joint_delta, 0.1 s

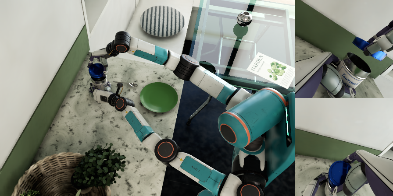R joints 101 30 -61 46 -118 74 -140, 785 -280 172, 11 29 -95, 93 -37 0, 78, tips 17 1 123, 24 95 122, 6 93 123, -8 29 65, -17 31 57. L joints 85 -19 -74 27 18 -22 130, 783 -273 63, 38 -86 -34, -91 -41 0, 70, tips 16 -4 123, 21 -90 123, 5 -88 123, -12 -87 120, -28 -85 106. Torso joints 300. Camera 358 608 1210, 12 -60 -80, -97 -23 3

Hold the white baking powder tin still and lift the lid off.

R498504499509499502507485t502552485i498472502m500471495r500500499l501500501 L500498500493503503497486t501457488i500521500m500513498r500505500l500500500
